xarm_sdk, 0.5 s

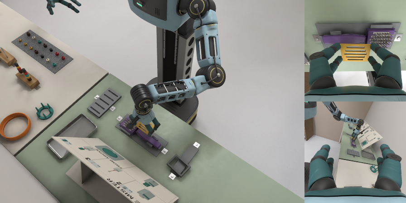R 341 -313 1146, 21 97 -15, 89 -12 43, 112, tips 19 -66 131, 19 66 131, -19 66 131, -19 -66 131. L 498 276 922, -2 -1 -100, -2 -100 1, 65, tips 19 41 131, 19 -40 131, -19 -40 131, -19 41 131. Base. Camera 891 668 1920, -42 -37 -83, -63 78 -3
right.set_servo_cartesian([340.5, -313.1, 1145.6, 109.4, -62.7, 150.6])
right.set_gripper_position(850)
right.move_thumb(18.6, -65.8, 131.2)
right.move_index(18.6, 65.7, 131.2)
right.move_middle(-18.6, 65.7, 131.2)
right.move_ring(-18.6, -65.7, 131.2)
left.set_servo_cartesian([497.8, 276.3, 922.2, 179.3, 1.2, -1.0])
left.set_gripper_position(492)
left.move_thumb(18.6, 41.1, 131.1)
left.move_index(18.6, -39.7, 131.2)
left.move_middle(-18.6, -40.2, 131.0)
left.move_ring(-18.6, 40.6, 131.1)
base.move(0.0, 0.0, 0.0)

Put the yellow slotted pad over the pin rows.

right.set_servo_cartesian([340.3, -313.6, 1145.5, 109.3, -62.7, 150.6])
left.set_servo_cartesian([518.2, 206.7, 918.9, 179.0, 0.6, 1.3])
left.set_gripper_position(379)
left.move_thumb(18.6, 30.5, 130.8)
left.move_index(18.6, -21.2, 129.3)
left.move_middle(-18.6, -21.6, 129.1)
left.move_ring(-18.6, 21.8, 129.3)
base.move(0.0, -0.1, 0.0)
